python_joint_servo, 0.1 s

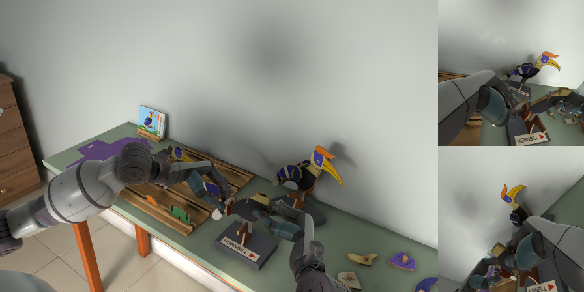R joints 39 31 -3 117 82 -43 53, 696 -135 138, 9 100 -2, 99 -9 -10, 1, tips 21 44 153, 34 64 155, 9 68 154. L joints 60 33 -32 122 41 -60 70, 705 -7 98, 7 -77 -64, -100 -4 -5, 5, tips 23 -44 153, 34 -70 154, 9 -69 154. Torso joints 347. Base. Camera 115 -422 697, 70 51 -51, 59 -80 1
right.servo_j([0.686, 0.533, -0.061, 2.045, 1.431, -0.749, 0.927])
right.gripper.move(0.001)
right.move_thumb(0.021, 0.044, 0.153)
right.move_index(0.034, 0.064, 0.155)
right.move_middle(0.009, 0.068, 0.154)
left.servo_j([1.056, 0.577, -0.555, 2.129, 0.713, -1.041, 1.213])
left.gripper.move(0.005)
left.move_thumb(0.023, -0.044, 0.153)
left.move_index(0.034, -0.070, 0.154)
left.move_middle(0.009, -0.069, 0.154)
torso.move(0.347)
base.move(0.000, 0.000, 0.000)

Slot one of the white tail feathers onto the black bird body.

right.servo_j([0.686, 0.532, -0.061, 2.045, 1.431, -0.748, 0.926])
right.gripper.move(0.000)
right.move_thumb(0.022, 0.060, 0.148)
right.move_index(0.031, 0.054, 0.151)
right.move_middle(0.008, 0.062, 0.151)
left.servo_j([1.061, 0.590, -0.544, 2.135, 0.733, -1.046, 1.211])
left.gripper.move(0.015)
left.move_thumb(0.022, -0.038, 0.153)
left.move_index(0.033, -0.077, 0.154)
left.move_middle(0.009, -0.077, 0.154)
